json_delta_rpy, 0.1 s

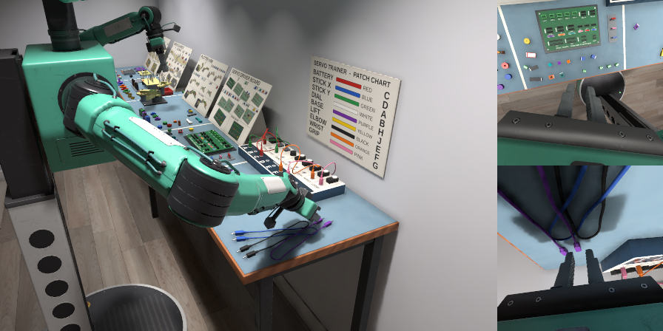R 614 -395 37, 69 18 -71, -24 97 1, 19. L 410 395 344, 13 -21 -97, -33 -93 15, 19. Base. Camera 27 -1152 669, 40 80 -44, 90 -44 0

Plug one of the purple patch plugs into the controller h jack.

{"right": {"position": {"x": 4.0, "y": -0.3, "z": -6.3}}}
